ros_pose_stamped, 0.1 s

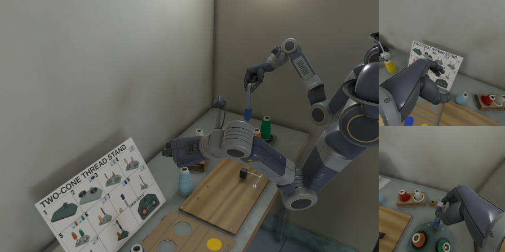R 545 -280 267, 5 48 -88, 100 -6 2, 1, tips 17 35 123, 17 58 125, 7 45 62, -11 43 56, -22 42 51. L 499 302 321, 43 -57 -71, -80 -60 0, 57, tips 15 -10 124, 24 -83 126, 6 -83 125, -10 -40 66, -22 -39 59. Base. Camera 78 919 865, 47 -71 -53, -84 -54 -2
right_pose: {position: {x: 0.5451, y: -0.2798, z: 0.2670}, orientation: {x: -0.704, y: -0.665, z: -0.189, w: 0.163}}
right_gripper: {position: 0.0013}
right_thumb: {thumb_x: 0.0175, thumb_y: 0.0349, thumb_z: 0.1232}
right_index: {index_x: 0.0169, index_y: 0.0576, index_z: 0.1251}
right_middle: {middle_x: 0.0066, middle_y: 0.0447, middle_z: 0.0623}
right_ring: {ring_x: -0.0106, ring_y: 0.0431, ring_z: 0.0560}
right_little: {little_x: -0.0222, little_y: 0.0421, little_z: 0.0507}
left_pose: {position: {x: 0.4987, y: 0.3020, z: 0.3207}, orientation: {x: 0.827, y: -0.411, z: 0.343, w: 0.172}}
left_gripper: {position: 0.0574}
left_thumb: {thumb_x: 0.0150, thumb_y: -0.0105, thumb_z: 0.1244}
left_index: {index_x: 0.0239, index_y: -0.0827, index_z: 0.1255}
left_middle: {middle_x: 0.0060, middle_y: -0.0829, middle_z: 0.1252}
left_ring: {ring_x: -0.0098, ring_y: -0.0402, ring_z: 0.0658}
left_little: {little_x: -0.0215, little_y: -0.0391, little_z: 0.0593}
base: {forward: 0.0000, left: 0.0000, turn_left: 0.000}

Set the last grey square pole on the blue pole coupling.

right_pose: {position: {x: 0.5433, y: -0.2790, z: 0.2442}, orientation: {x: -0.707, y: -0.662, z: -0.178, w: 0.172}}
right_gripper: {position: 0.0000}
right_thumb: {thumb_x: 0.0202, thumb_y: 0.0724, thumb_z: 0.1034}
right_index: {index_x: 0.0241, index_y: 0.0192, index_z: 0.1012}
right_middle: {middle_x: 0.0066, middle_y: 0.0448, middle_z: 0.0622}
right_ring: {ring_x: -0.0108, ring_y: 0.0433, ring_z: 0.0559}
right_little: {little_x: -0.0215, little_y: 0.0413, little_z: 0.0513}
left_pose: {position: {x: 0.5003, y: 0.3011, z: 0.3206}, orientation: {x: 0.827, y: -0.411, z: 0.342, w: 0.171}}
left_gripper: {position: 0.0576}
left_thumb: {thumb_x: 0.0151, thumb_y: -0.0105, thumb_z: 0.1244}
left_index: {index_x: 0.0238, index_y: -0.0829, index_z: 0.1255}
left_middle: {middle_x: 0.0060, middle_y: -0.0830, middle_z: 0.1252}
left_ring: {ring_x: -0.0099, ring_y: -0.0403, ring_z: 0.0658}
left_little: {little_x: -0.0213, little_y: -0.0391, little_z: 0.0593}
base: {forward: -0.0002, left: 0.0001, turn_left: 0.000}
